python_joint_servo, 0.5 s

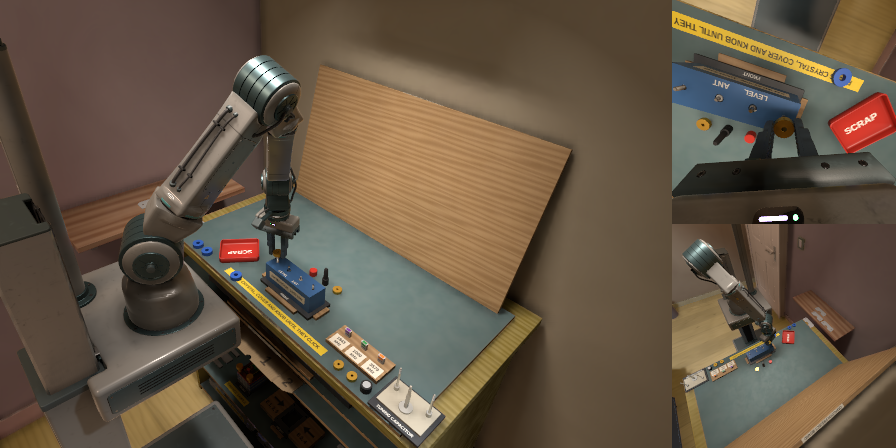R joints 27 34 44 134 -51 30 -147, 413 66 931, 0 0 -100, -42 91 0, 26. Torso joints 596. Base. Camera -179 -739 1700, 59 58 -56, 73 -68 7
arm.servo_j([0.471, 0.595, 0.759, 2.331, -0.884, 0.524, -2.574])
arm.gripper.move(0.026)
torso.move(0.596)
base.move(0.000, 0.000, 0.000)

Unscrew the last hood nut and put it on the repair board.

arm.servo_j([0.365, 0.563, 0.628, 2.258, -0.695, 0.513, -2.094])
arm.gripper.move(0.000)
